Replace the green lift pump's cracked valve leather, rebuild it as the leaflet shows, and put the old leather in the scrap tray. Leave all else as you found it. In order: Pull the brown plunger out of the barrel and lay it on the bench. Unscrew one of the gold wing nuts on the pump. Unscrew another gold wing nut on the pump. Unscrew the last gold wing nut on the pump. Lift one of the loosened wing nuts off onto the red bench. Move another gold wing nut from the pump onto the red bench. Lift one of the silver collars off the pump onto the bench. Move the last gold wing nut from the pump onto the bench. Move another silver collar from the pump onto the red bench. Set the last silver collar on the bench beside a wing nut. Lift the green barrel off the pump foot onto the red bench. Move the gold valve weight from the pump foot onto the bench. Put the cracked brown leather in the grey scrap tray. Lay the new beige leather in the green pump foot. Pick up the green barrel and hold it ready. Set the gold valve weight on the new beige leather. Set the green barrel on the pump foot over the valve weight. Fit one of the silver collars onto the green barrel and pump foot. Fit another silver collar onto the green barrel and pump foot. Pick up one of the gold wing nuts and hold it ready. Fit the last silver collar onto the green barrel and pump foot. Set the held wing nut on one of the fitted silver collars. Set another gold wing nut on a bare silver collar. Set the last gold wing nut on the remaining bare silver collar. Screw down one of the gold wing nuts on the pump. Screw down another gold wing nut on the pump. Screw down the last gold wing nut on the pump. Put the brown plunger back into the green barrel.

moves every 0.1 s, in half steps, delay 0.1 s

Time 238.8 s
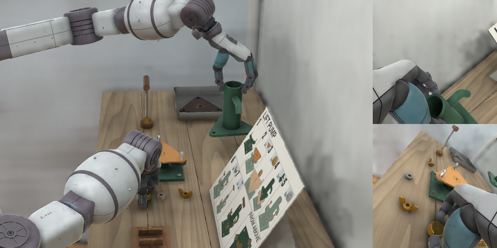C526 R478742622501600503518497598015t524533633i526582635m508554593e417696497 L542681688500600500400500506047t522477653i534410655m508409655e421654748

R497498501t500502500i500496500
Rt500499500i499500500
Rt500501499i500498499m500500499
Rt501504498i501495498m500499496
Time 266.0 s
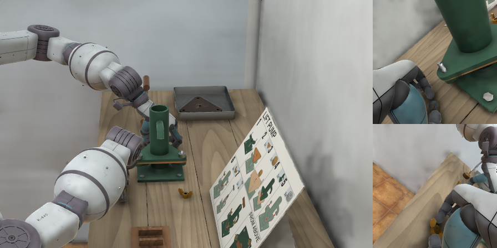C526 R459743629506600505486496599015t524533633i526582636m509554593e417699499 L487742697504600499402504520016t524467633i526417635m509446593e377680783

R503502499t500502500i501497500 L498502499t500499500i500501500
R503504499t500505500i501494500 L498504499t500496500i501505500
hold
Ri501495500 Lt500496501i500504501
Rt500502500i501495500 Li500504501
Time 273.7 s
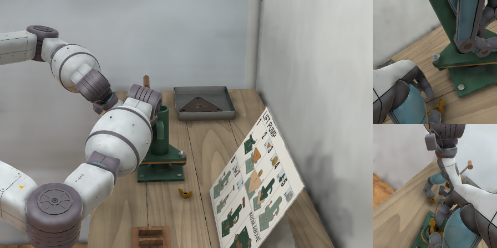C526 R472722653507600504486497599007t524537633i527574635m509555579e436692522 L465739692503600501403503477015t524466633i526417636m509446593e376682783

R498462481500502500500t500494500i499509499m500499506 L498514499
R495460460t500497500i499507500m500498509 L500506500
R492466440501502503500m500499509
R499476421500502504500t500502500m500500507
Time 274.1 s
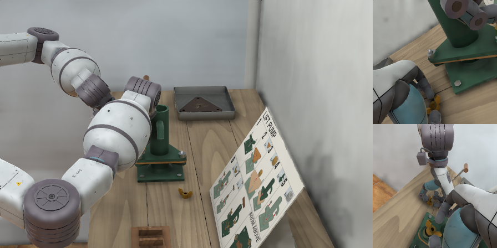C526 R471715647507600504487497599016t524532633i526582635m509554586e433688516 L466742692503600501403503477015t524466633i526417636m509446593e376683783

R510486413500504504500m500501505e466488438
R532492418e471488450
R553494426498504504500e479490465
R570502436e490494484 L500502500
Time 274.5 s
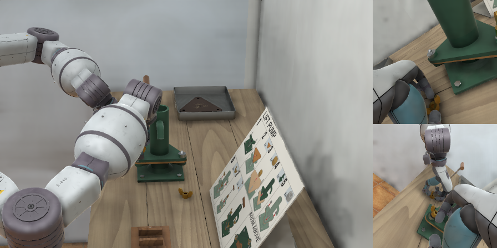C526 R475712630505600505490496599015t524534633i526582635m509554592e427686505 L465741692504600501403504477015t524466633i526417636m509446593e376683783

R579508445498504504500e499496497
R580522464498504504500e507504513
R576536482499504502500e514510525
R570556503499504502500e520520537
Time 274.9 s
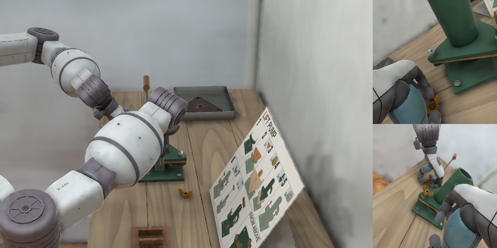C526 R491714621502600504492496600015t524534633i526582635m509554592e428686507 L465742692503600501403504477015t524466633i526417636m509446593e376683783

R567568518499504502500e525524548
R561572526e524526550
R552564526500502500500e520522546 Le503492499
R537550520
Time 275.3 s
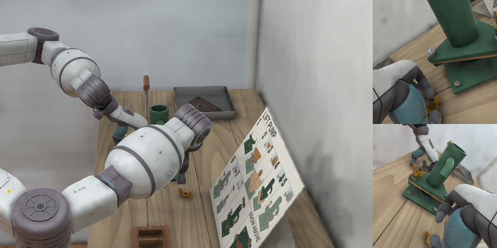C526 R504728624500600504494496600015t524534633i526582635m509554592e433692517 L466742692503600501403503477015t524466633i526417635m509446593e376683783

R524530514498502499500
R512516508
hold
hold
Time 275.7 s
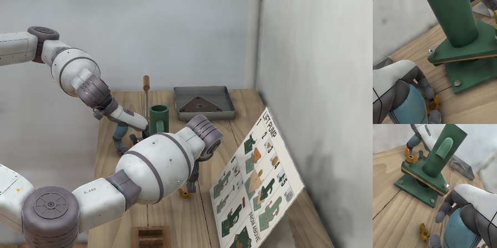C526 R508734626500600503495497600015t524534633i526582635m509554592e434693520 L465742692503600501403503477015t524466633i526417635m509446593e376682783

hold
R496504500 Lt500499500i500502500
R494510499 L499500502t500495500i501505500
R490522497 Li501505500
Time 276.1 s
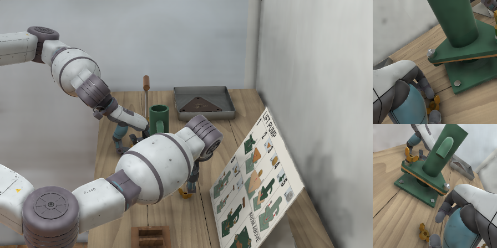C526 R508735626500600503495497600015t524534633i526582635m509554592e434694520 L465742692503600501403503477012t524465633i526419635m509446593e376682783

R490528497 Li501505500
R492532498 Li500505500
R496530500 Lt500499500i500505500
R497522501 Lt500498500i500505500
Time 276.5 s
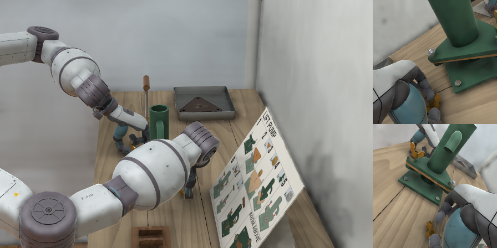C526 R506740626500600503495497600015t524534633i526582635m509554592e432697519 L465742692503600501403503477006t524461633i526424636m509446593e376682784

R500514500 Lt500501500i500501500
R500506500 Lt500499499i500501499m500500499
Lt501497498i501503498m500501496
hold
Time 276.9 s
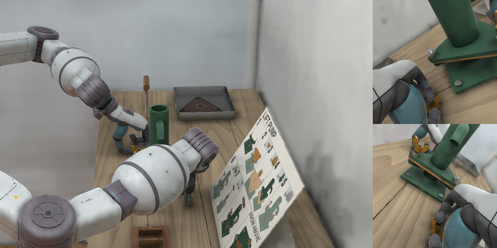C526 R506742626500600503495497600015t524534633i526582635m509554592e432698519 L465742692503600501403503477005t524462633i527426636m509446592e376682784

Lt501496499i501504499m500500496
Rt500501500i500498500 L500498500t500496499m500500496
R501502498t500504500i500495500 L500494500m500500496
R501504498 L500486500i500504498m500500496
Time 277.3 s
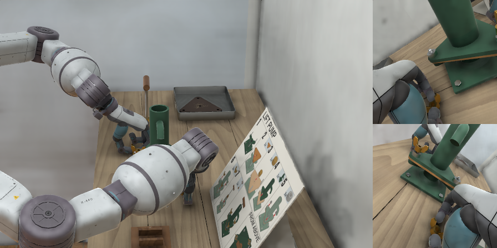C526 R506742626500600503495497600013t524535633i526580635m509554592e432698519 L465741692503600501403503477003t524461633i527427636m509446586e376682784

Rt500504500i500495500 L504474497m500500496
Ri501495500 L509460496
Rt500502500i501495500 L520446492m500500497
Rt500502500i501495500 L529436486
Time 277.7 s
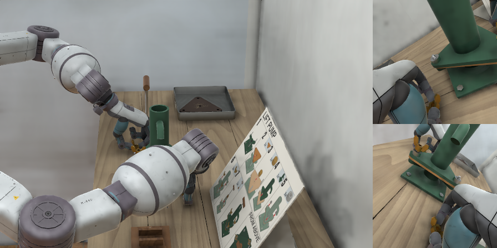C526 R506743626500600503495497600006t524538633i527575636m509554592e432698519 L467735691504600501403504477003t524461633i527427635m509446582e378680783

Rt500499499i500499499 L544432479m500499498e546474478
Rt500501498i500498498m500500498 L551434474
Rt500502498i500498498m500499496 L556444472502498501500
Rt501504499i501496499 L557458470
